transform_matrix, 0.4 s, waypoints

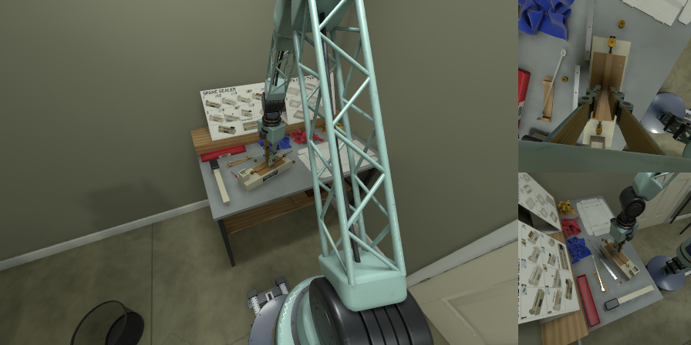R 756 -164 107, 0 0 -100, -96 -27 0, 22. Camera 55 180 792, 65 -26 -71, -37 -93 0
matrix: 0.267 -0.964 0.001 0.756 -0.964 -0.267 0.000 -0.164 0.000 -0.001 -1.000 0.107; gripper: 0.022

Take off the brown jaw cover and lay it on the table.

matrix: 0.268 -0.963 0.001 0.757 -0.963 -0.268 0.002 -0.164 -0.001 -0.002 -1.000 0.092
